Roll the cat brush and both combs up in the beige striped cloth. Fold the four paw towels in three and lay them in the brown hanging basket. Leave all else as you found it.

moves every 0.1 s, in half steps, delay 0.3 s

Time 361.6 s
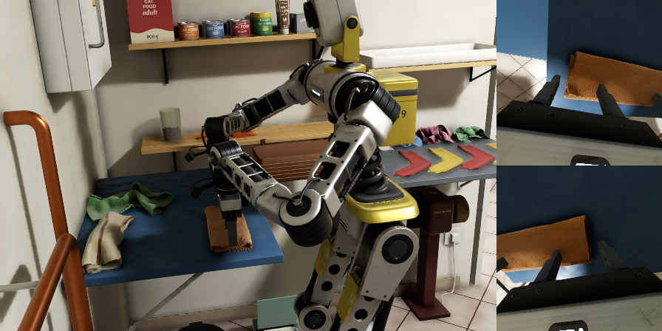C518 R474638584502599488486513598070e493592660 L482638532498599512486488598070e522597467

R500510500 L500510500
R502508499500500500494 L500508500500500500494
R500504496 L499506503
R500502496498500501494 L500504504502500499490
R499502494 L501502506
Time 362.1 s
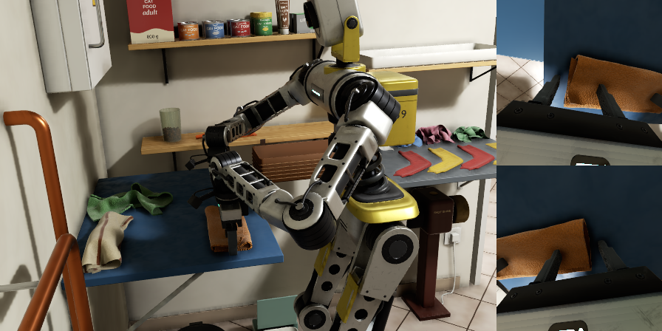C518 R475643584502599487486513598070e495594660 L482643532498599512486488598070e524599467

R499502494497500499494 L501502506503500501493
R501502493497500499500 L499502507
R502502495497500499492 L499502507504500500493
R501502493496500500500 L499502507
R499502494496500500495 L501504506504500500495
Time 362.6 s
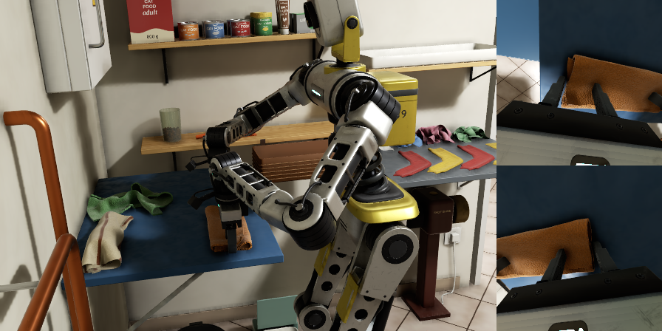C518 R475644583502599485486515598053e495595659 L482643534498599514486485598051e524600467

R501502493496500500500 L500502509504500500500
R501502493495500498493 L499502507504500500493e500496496
R501502493495500498500 L499502507506500499500
R502502495495500498494 L499502507506500499495
R501502493491500500500 L499502507509500500500
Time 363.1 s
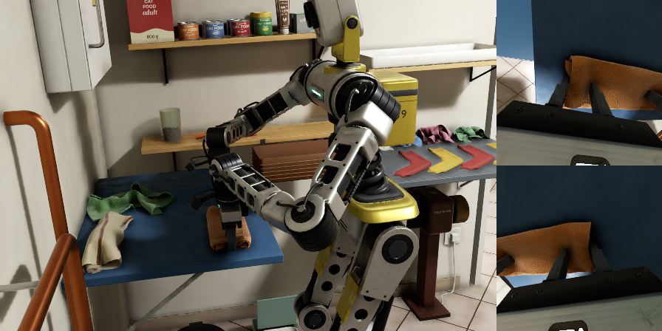C518 R475644581502598482486518597040e496595660 L481643535497598518486482597039e524600467

R501502493488500499494 L499502507510500502493
R501500493488500499500 L499502507512500501500
R501502493490500498500 L501502506512500501500
R500502496493500499500
hold
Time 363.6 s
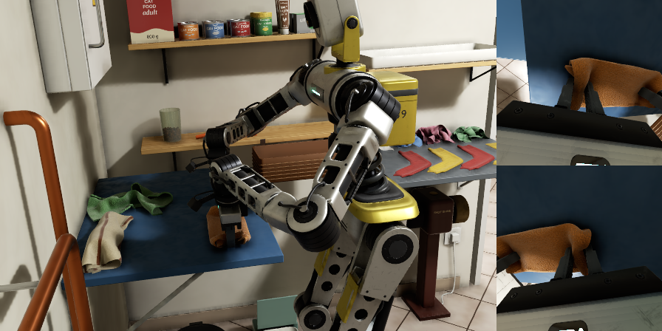C518 R475643579503597474487526596023e497596661 L481643537496597525487475596022e526600466

hold
R501502497500500500490 L499502503500500500492
R501502497500500500490 L500502504500500500490
R501502497500500500491 L500502504500500500490
R501502497 L499504503500500500493
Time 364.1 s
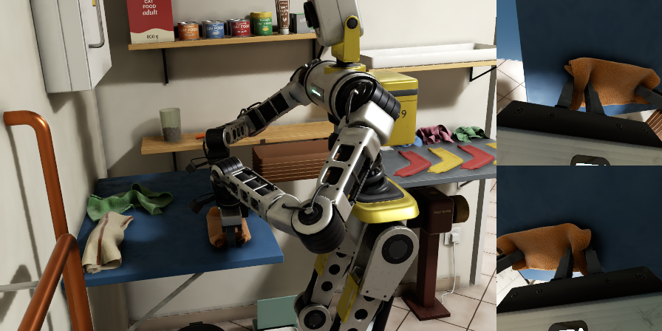C518 R475643578504595469487531594023e498596663 L481643538496595530487470594021e527600465

hold
R499502498502500499492 L500504500499500498494
R499504498502500499492 L501504502499500498494
R501504497500500500493 L499504503500500500494
R501504497500500500493
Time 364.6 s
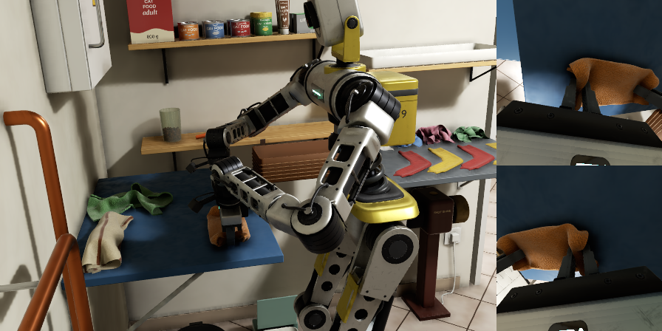C518 R475643578504595469487531594014e498596662 L481643539495595530487469594012e527600465

R499504498499500498493
hold
hold
hold
hold
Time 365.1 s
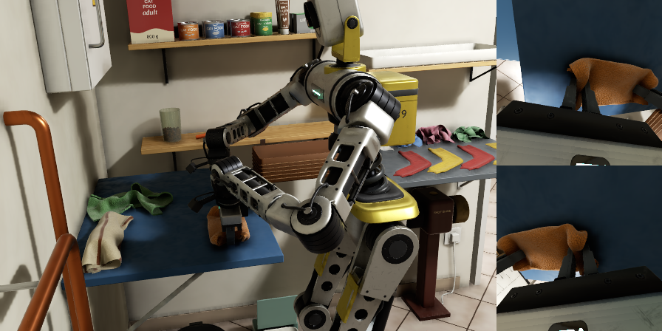C518 R475643578504595469487531594014e498596662 L481643539495595530487469594012e527601466

R498492501 L498492501
R498480501 L497480499
R496474500 L496474500
R494472501 L496472500
R496470500 L496472500
R496472500 L496472500
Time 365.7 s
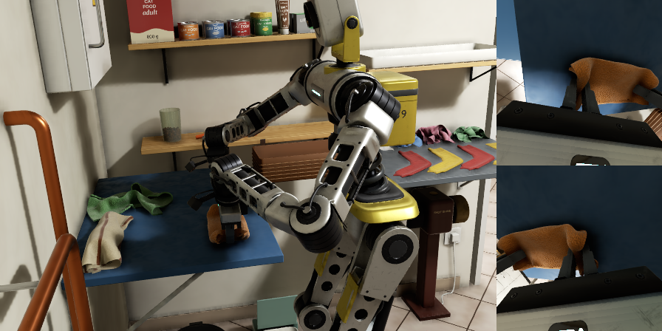C518 R475641578505595469487531594013e498596662 L481641539495595530487470594011e526600465

R496472500 L495472498
R496472500 L495472498
R494472501 L496472500
R496474500 L496474500
R498484501 L497484499
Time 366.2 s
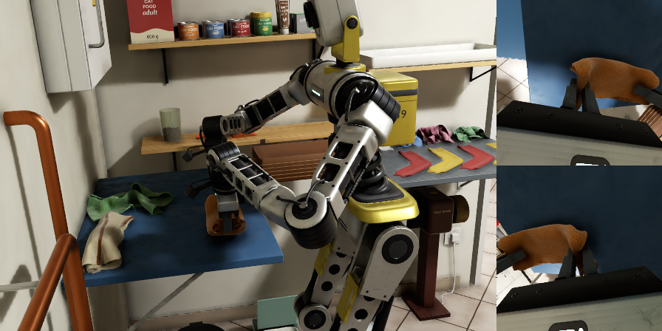C518 R474634578504595469487531594013e495593662 L479634539495595530487470594011e524598465

hold
hold
hold
hold
R481490502503502501500 L477488502499502498500
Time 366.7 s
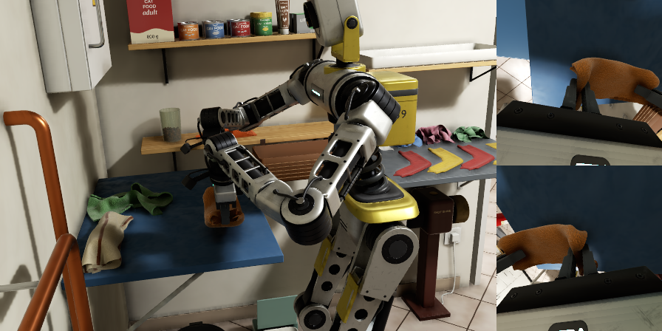C518 R473628578504595469487531594013e494591661 L479629538496595530487470594011e522596466

R462478504504504500500 L453476503497506499500
R453472503504506500500 L442472502496508500500
R453472503504508500500 L446474502494506501500
R455472502505508502500 L446472502494506501500
R456472504505506502500 L446472502496508500500
R454472505504506500500e478474486 L446472502496508500500
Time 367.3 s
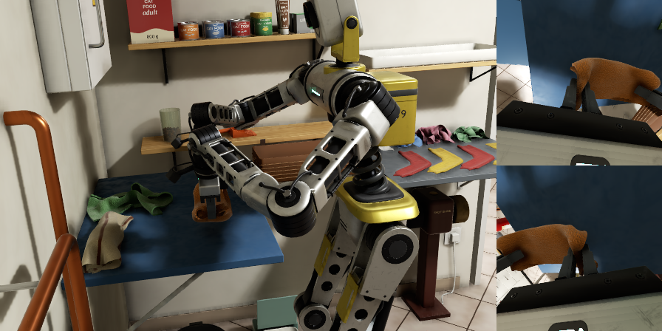C518 R465624578503596472491528595013e491589659 L469624539498596528491472595011e516593469

R455472502504508500500 L447472504496506502500
R455472502504508500500 L446472502496506502500
R456472504504508500500 L444472503494508501500
R456472504504506500500 L444472503494508501500
R456472504505506502500 L446472502496508502500
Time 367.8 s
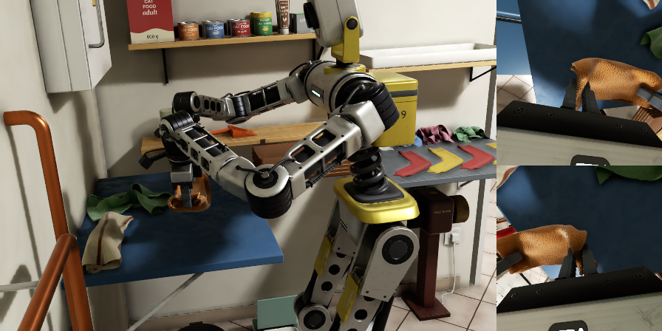C518 R453616579501597476497524597013e485583654 L455616539499597524496476597011e505587477

R456472504505508502500 L446472502496508502500
R458474503504508500500 L451474502494506501500
R475484502 L470484502
R492496501 L489496500498502501500
L499500498
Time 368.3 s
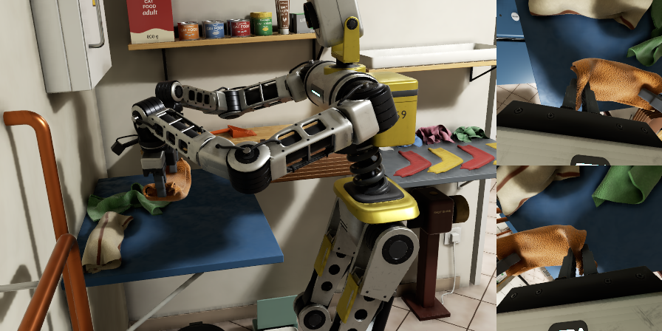C518 R440608580499598480504520598013e480576647 L439608540501598520503480598011e495575490

hold
R500500500
B499500493
B497500481
R501500502 B494500466
R502500504 B492500453
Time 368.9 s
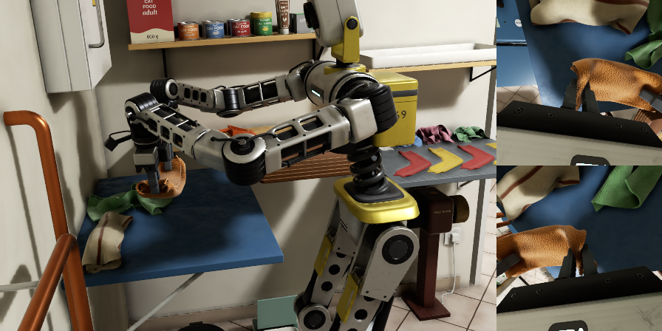C518 R439608581499598480505520598013e480576647 L437608540501598519504481598011e494574491

R502500504 L500500504500502500500 B490501442
B489501434
R501500502 B488501429
B488501427
R501500502502500499500 L500498500501502502500 B488501429
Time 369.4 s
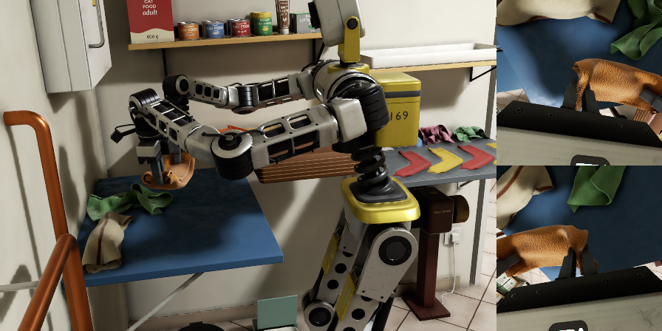C518 R445608599497598481518520596013e495576659 L438608559504598519518481597011e487574502

B488500433
R499498498 B490500440
B492500450
B494501462
B496500476
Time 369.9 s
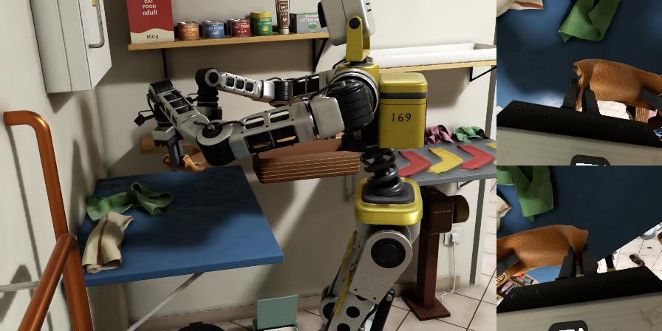C518 R466608633492598483545519587012e533576677 L447607597509598517545481587010e478574530

R499500498 L500500496 B498500489
R497502497 L498500496500500500500 B499500493
B500500486
R500500500 B500500475
L502500504 B500500463
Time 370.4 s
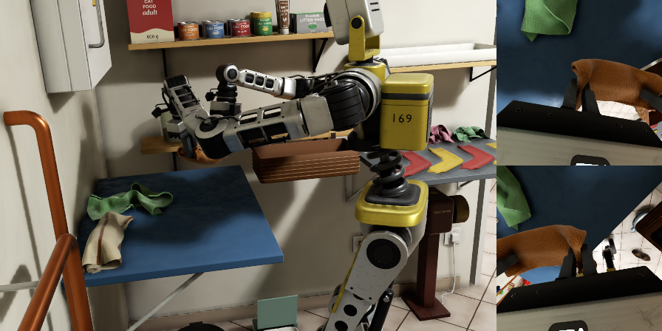C518 R475607643490598484554519582012e543576679 L453607609510598516554481582010e477574538

R503500503 B500500453
B500500445
R501500502 L501500502500502500500 B500500438
B500500431
B500500426
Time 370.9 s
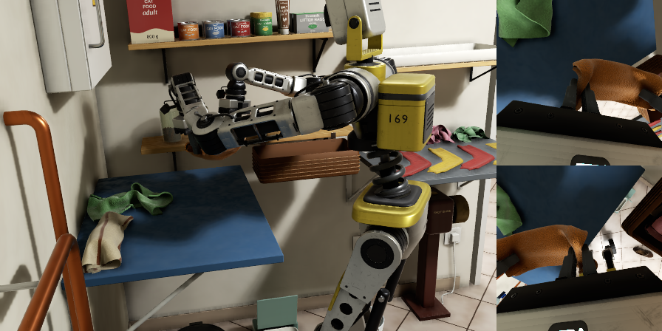C518 R483608654488598485562519576011e555576682 L458608622512598515562481576010e474574549

R503498501 B500500423
B500500421
B500500420
R500500500 B500500421
B500500424
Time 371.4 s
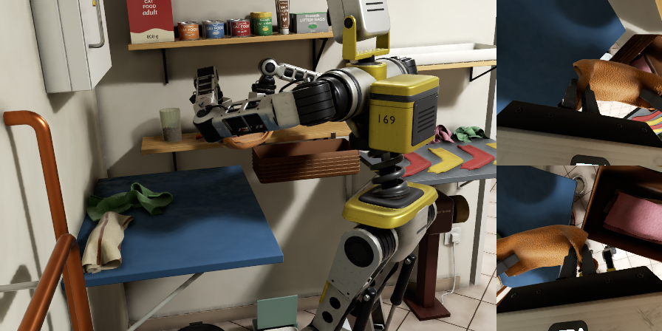C518 R509607676485598489580519557010e586576685 L476608653516598511580481557010e473574578

B500500428
B500500434
B500500441
R500500500500500500495 B500500448
B500500457
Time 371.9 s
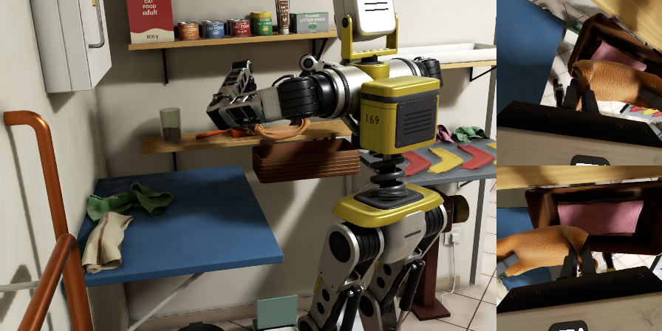C518 R543607692482598494593519532010e619576679 L505608679518598506593481532010e480574608

R498500501 L499500498 B500500467
R497500499 L497500499 B500500478
R497500499 B500500489
R497500499 L496500500
hold
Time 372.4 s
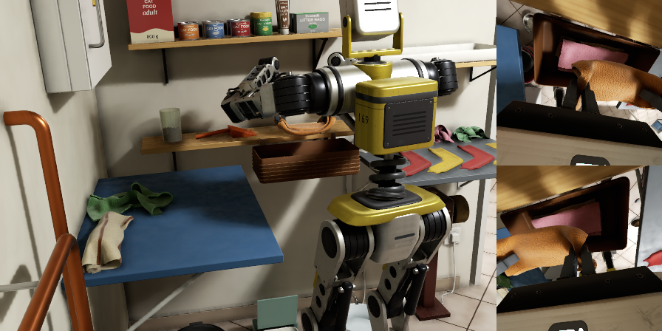C518 R567607697481598497597519514009e640576669 L527608692519598503597481513010e489574627

L499500498
hold
hold
hold
R495522504 L495522502501500502500
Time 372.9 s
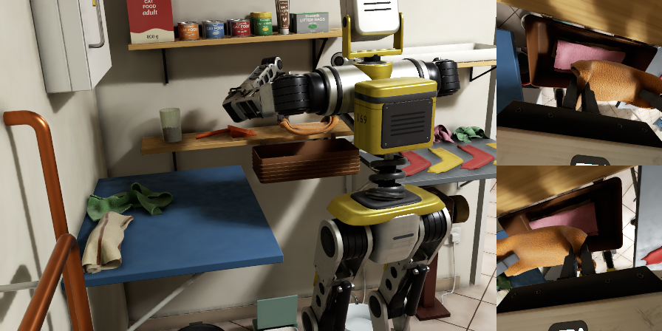C518 R568607697481598497597519513009e640576669 L528608692519598503597481512010e489574627

R489544509501498497500 L490544507499498503500
R486554513 L488554507499498503500
R488552512501500497500 L488550507501498502500
R493550505501500497500 L493548503
R498548501 L498548501499500503500
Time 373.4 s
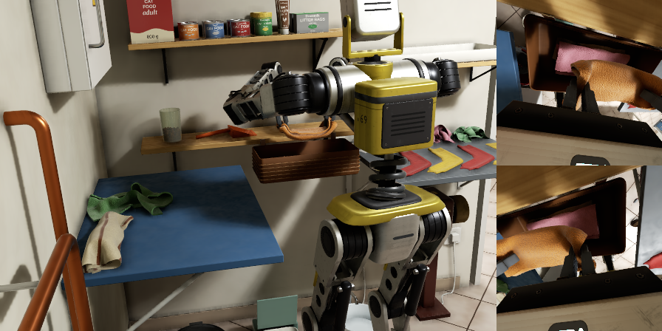C518 R566613698482598497597518514009e639577669 L527614693518598502597482514010e489576627

R500548500 L500548500
R500548500 L500548500
R500548500501500497500 L500548500501502502500
R500544500 L500544500
R500534500 L500534500
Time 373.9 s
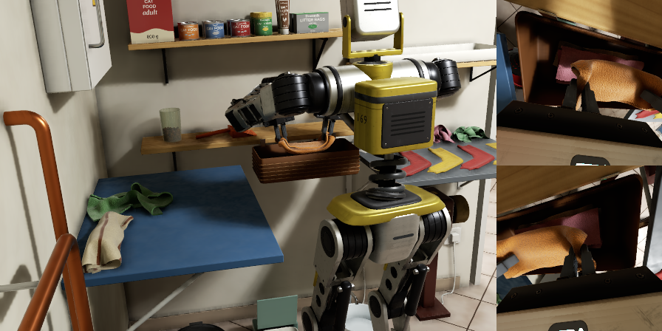C518 R565627700483599497597517515009e637583667 L526627693516599502597483515010e491582626

R502524499499502498500 L500524500501500502500
R502520499 L500520500499500503500
R500518500501500497500 L500518500499500503500
R501520502 L500518500
R501518502 L499518498501500502500
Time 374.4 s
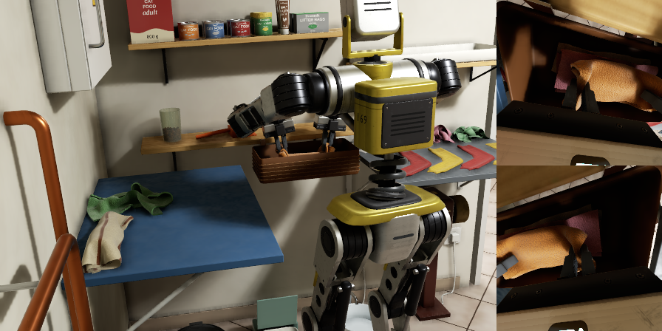C518 R565637699485599497598515514009e636587665 L526637694515599502598485515010e492586625

R500510500
hold
R500500500 L498500501
hold
R502500499499500498510 L500500500499502503510
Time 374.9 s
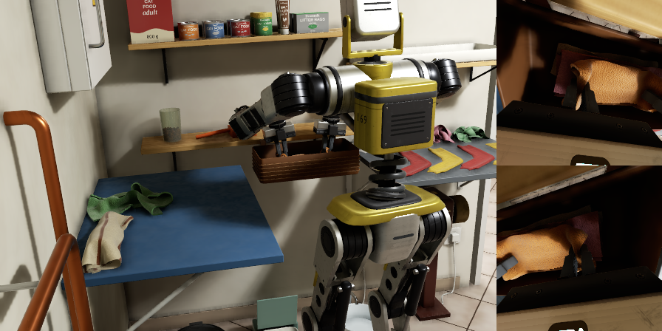C518 R565641700486599498598514515009e635589665 L526640693514599502598486515010e493588624

R502500499501500497503 L497500499499500503500
R504498500501500497509 L496498500499500503504
R507496501500500496500 L493498499500500504500
R510496502500500496512 L493496499500500504512
R507498501500500496500 L493496499500500504500
R507498501500500496512 L491496500500500504512
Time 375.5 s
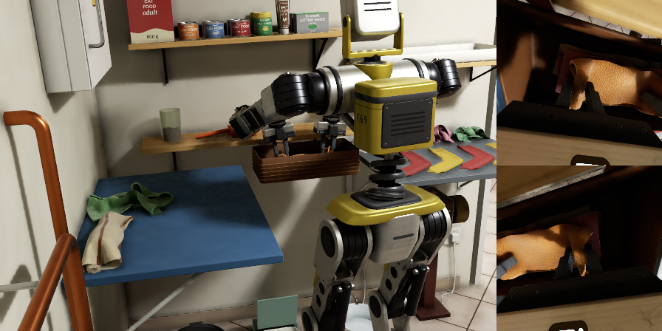C518 R566640700487599498598513515025e635588665 L525640693512599502598488515024e493587625

R507496501502500495500 L491498500500500504500
R510496502502500495511 L491496500500500504511
R509496500500500496500 L493494499500500504500
R507492501500500496511 L493492499499500503511
R505490502 L495490498499500503500
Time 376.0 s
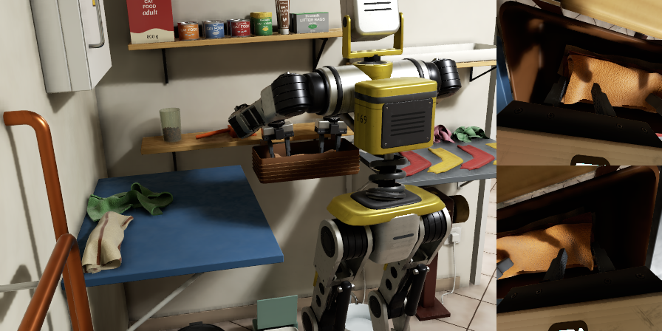C518 R568639700492600499599508515059e635587665 L522639693508600501599492515059e493586625

R505490502 L495490498499500503500
R504492500499500498500 L496494500
hold
hold
hold
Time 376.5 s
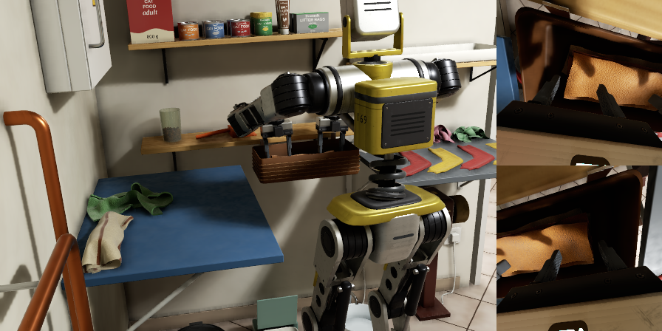C518 R570637700495600499599505515070e636586666 L521637693505600501599495515070e492585625

R501478497e506488504 L501476497
R501454497e508478508 L500452496
R503442497e507472510 L501440497
R500444496 L501444497
R500444496 L500444496e489472505
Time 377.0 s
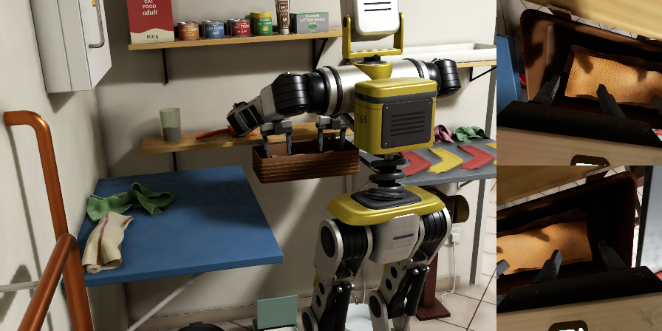C518 R570634700495600499599505515070e636585666 L521634693505600501599495515070e492585625

R502444495500498500493 L499446494500502500493
R510450483500490500500 L503452481500512500500
R516458471500478500490 L505462467500522500493
R519462463500472500500e529478502 L505464461500528500500e470484487
R518462461500472500492e532466503 L505466461500528500493e468472488
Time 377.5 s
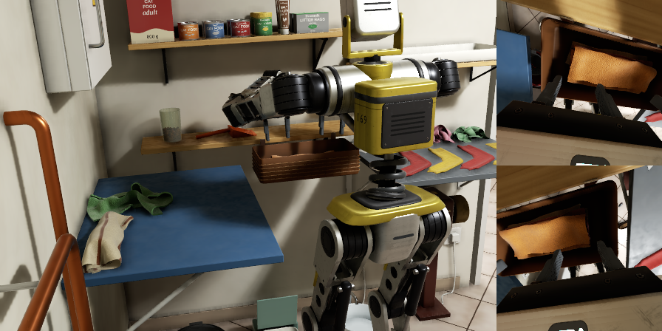C518 R571617698495600499598505518063e638578669 L521618690505600501599495511063e488577626

R518462461500472500500e529462502 L505466461498528501500e469468490
R519466463500472500500e527464501 L505468463498528501500e474468490
R521478473499468498500e523476498 L504480463500528500500e472472486
R521490482499466498500 L503492462500528500500e474476485
R520498485501464497500 L501498462499530503500e478486486
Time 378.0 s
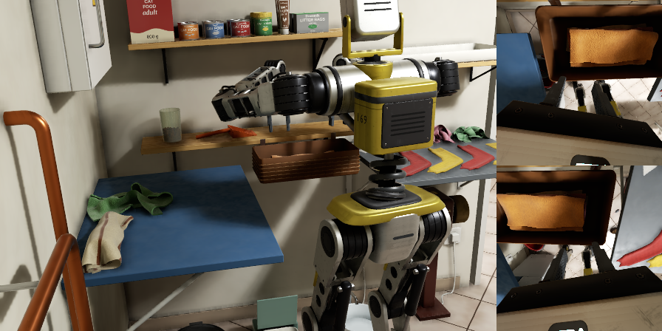C518 R576607688495600499590505543048e646570669 L522608680504600499599496485050e480571622

R521498484501462497500 L499498463501530502500
R521498484501462497500 L499498463501528502500
R522498486502464499500 L501498462501528502500e479488483
R522498486502464499500e524484494 L502498464501530502500e480478485
R521498484501464497500e524474496 L501496462501530502500e482484484
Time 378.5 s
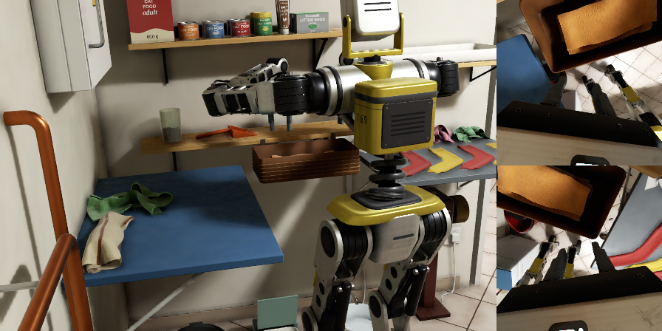C518 R581606684498600498573503569048e650568668 L522607670503600499592497462050e474568619

R520498485503464497500e522480495 L501498462501530502500e485494485
R520498487501466497500 L498498466499526503500
R514498492502478499500 L500498480499516503500
R505500498500492500500
hold
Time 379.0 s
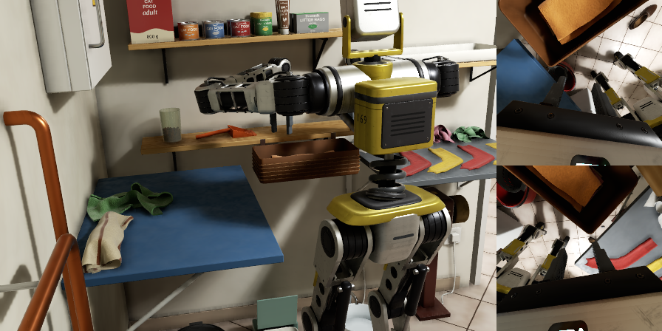C518 R587605679500600500545500589048e656564667 L523606660501600500578500438050e469565614

L500500500500500500500
hold
B500500501
B500500506
B500500514
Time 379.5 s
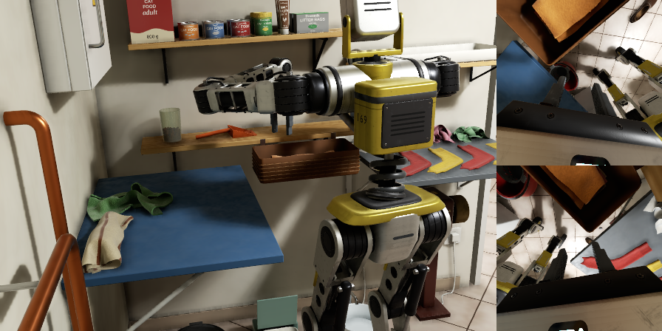C518 R588605679500600500539500592048e658564666 L523606659500600500575500434050e468565613

B500500525
R497500499 L497502499 B500500536
B500500546
B500500554
B500500562
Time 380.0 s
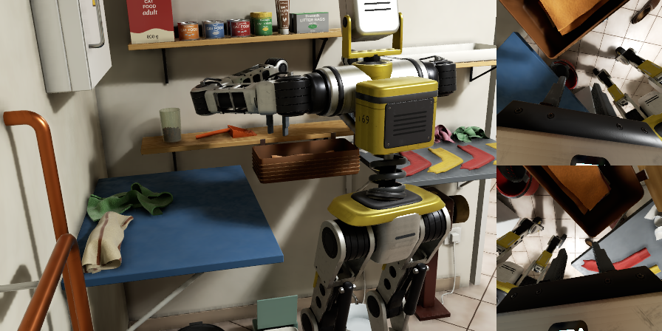C518 R582605679500600500534500594048e654564669 L518606655500600500579500438050e467565609

R498500501 B500500568
L499500498 B500500573
B500500577
B500500579
B500500580
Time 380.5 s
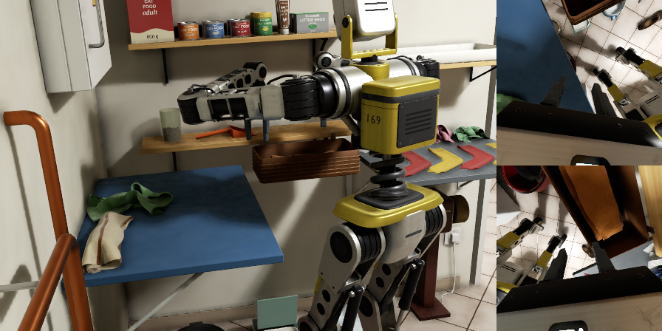C518 R557605677500600500513500599048e631564682 L500606639500600500590500457050e461565583

B500500579
B500500577
B500500573
B500500569
B500500562
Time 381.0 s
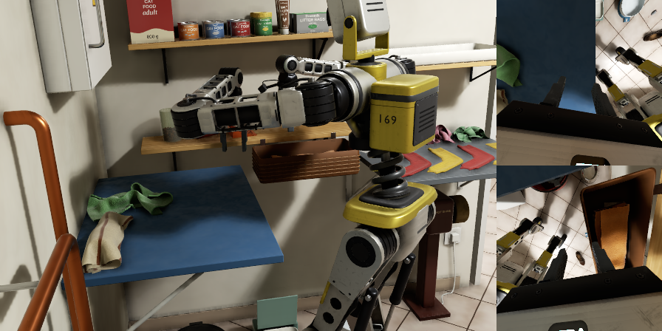C518 R526605665500600500483500599048e595564692 L483606612500600500599500486050e462565547

B500500555
B500500546
B500500537
R503500501 L501500502 B500500527
B500500516
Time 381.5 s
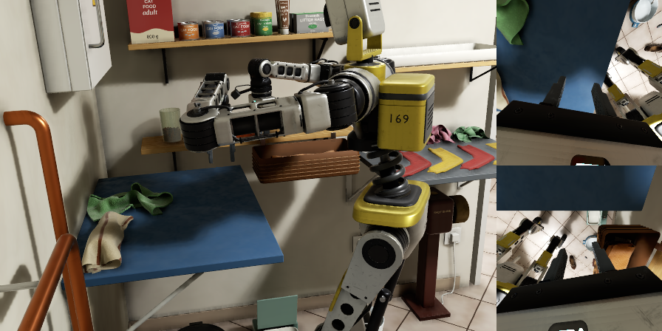C518 R505605649500600500460500592048e564564692 L475606588500600500600500510050e471565519

L500498504 B500500507
R501500502 B501500509
L500500500 B504500521
B506500536
R497500497 L498502496 B508500549
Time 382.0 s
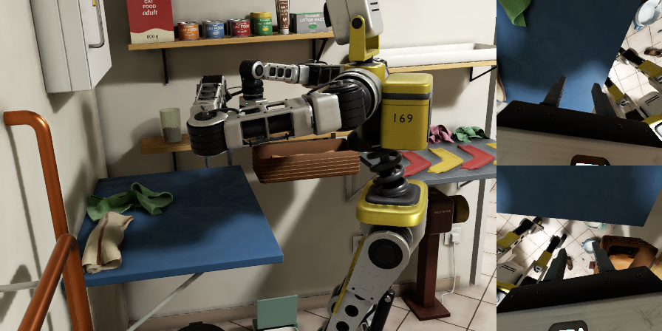C518 R500605644500600500453500588048e553564690 L474606580500600500599500517050e475565510

B510501559
B512501567
L499500498 B512501572
R499500498 B512501574
B512501573
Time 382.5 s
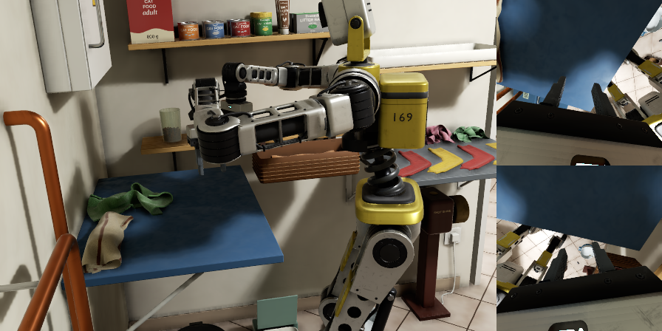C518 R482605628500600500437500578048e525564684 L469606561500600500593500536050e484565491

B512500568
B510500561
B508500551
B507501539
R501500502 B505501525
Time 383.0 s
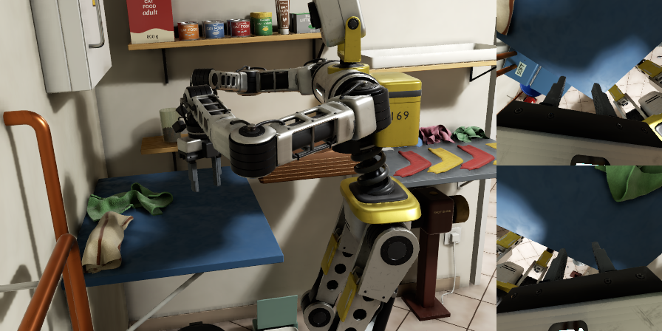C518 R464605601500600500419500559048e491564667 L469606533500600500581500559050e502565470

L499500503 B502500511
R502500504 L499500503
hold
hold
hold
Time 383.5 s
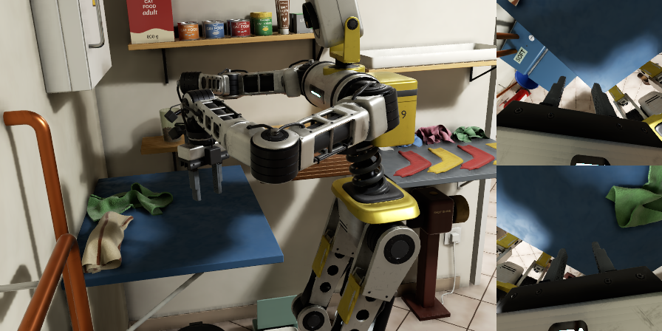C518 R459605592500600500414500552048e481564659 L470606525500600500576500565050e508565465

hold
hold
R481504513500486500500
R462510523500470500500
R454512529500464500500
R454512529500464500500
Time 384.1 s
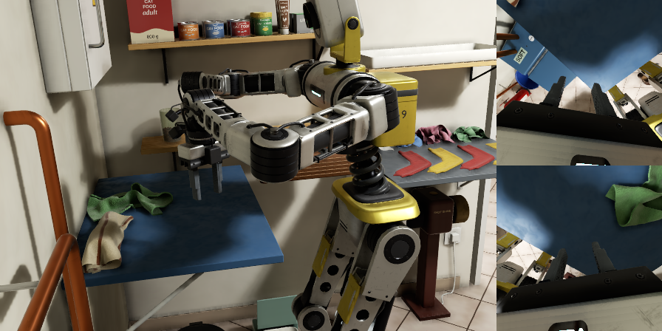C518 R460605593500600500415500552048e482564660 L470606525500600500576500565050e508565465

R456512528500464500500
R455512526501464502497
R453510527501466502500
R455510526500466500500
R456512528500464500500
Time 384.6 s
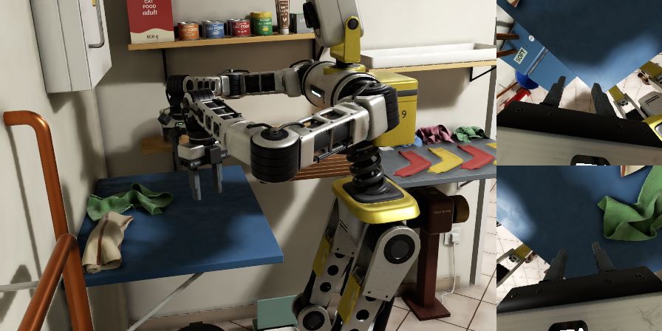C518 R447608601501600500402501520046e483565662 L470606525500600500576500565050e508565465

R456512528501464502500
R455512526501464502500
R455510526498464501500
R453510527498464501500
R457510527501468502500
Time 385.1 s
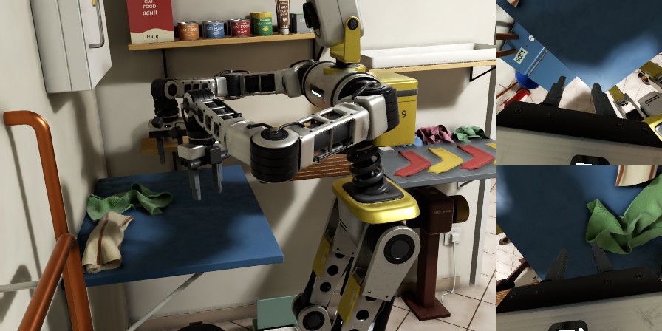C518 R435611608500600500401500488045e482565661 L470606525500600500576500565050e508565465

R474506516501480502500
R491502504
R500500500500498500500
hold
R500500500
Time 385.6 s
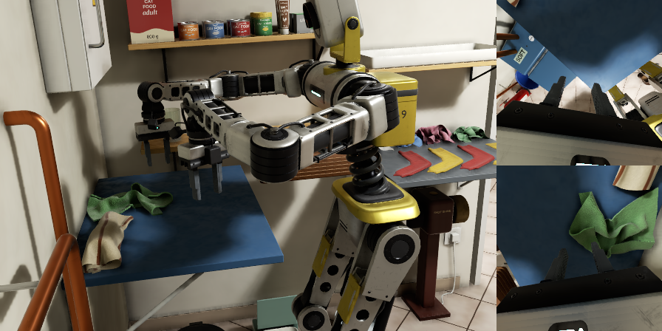C518 R425614614500600500407500463045e481565659 L470606525500600500576500565050e508565465

R500500500502498499500
R501504497507488497500
R503510497513476494497
R503512497516470493500
R503512497517470495500
R505512496517470495500e487492475
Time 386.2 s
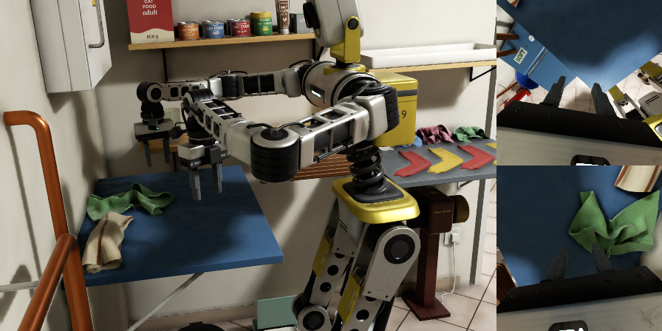C518 R425614614501600502409502459045e481565658 L470606525500600500576500565050e508565465

R503512497516470493500
R503512497516470493500
R503512497516470493497
R503512497516470493500
R501510497516468493500
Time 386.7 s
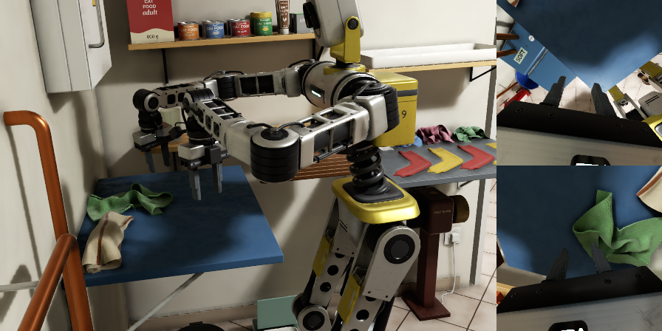C518 R426617613504598518424515436042e477564651 L470606525500600500576500565050e508565465

R501510497516470493500
R500510496516470493500
R502512495515470494500
R501512497515470495496
R501510497517470495500
